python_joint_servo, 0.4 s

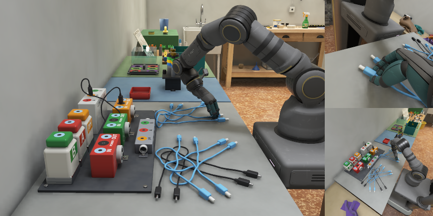R joints 6 47 -42 94 -156 -93 16, 291 -205 15, -33 -14 -93, -39 92 0, 11, tips 12 26 104, 18 51 106, 4 48 105. Torso joints 519. Base. Camera 476 863 415, 0 -94 -33, -100 0 0
arm.servo_j([0.109, 0.825, -0.737, 1.647, -2.723, -1.628, 0.275])
arm.gripper.move(0.011)
arm.move_thumb(0.012, 0.026, 0.104)
arm.move_index(0.018, 0.051, 0.106)
arm.move_middle(0.004, 0.048, 0.105)
torso.move(0.519)
base.move(0.000, 0.000, 0.000)

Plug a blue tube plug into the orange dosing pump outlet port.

arm.servo_j([0.110, 0.827, -0.736, 1.646, -2.722, -1.626, 0.275])
arm.gripper.move(0.000)
arm.move_thumb(0.014, 0.037, 0.101)
arm.move_index(0.017, 0.042, 0.103)
arm.move_middle(0.003, 0.045, 0.103)
